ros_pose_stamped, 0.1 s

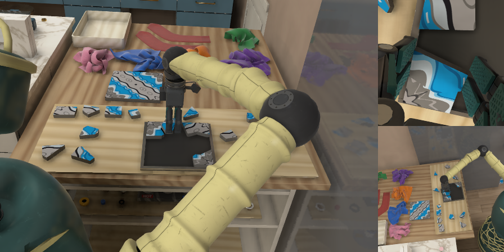R 699 139 878, -1 0 -100, -74 -67 0, 70. Base. Camera -63 -492 1615, 64 47 -60, 63 -77 6
pose: {position: {x: 0.6989, y: 0.1393, z: 0.8777}, orientation: {x: -0.913, y: 0.407, z: 0.003, w: 0.000}}
gripper: {position: 0.0696}
base: {forward: 0.0000, left: 0.0000, turn_left: 0.000}

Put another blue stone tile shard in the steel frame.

pose: {position: {x: 0.6990, y: 0.1392, z: 0.8695}, orientation: {x: -0.911, y: 0.411, z: 0.003, w: 0.000}}
gripper: {position: 0.0609}
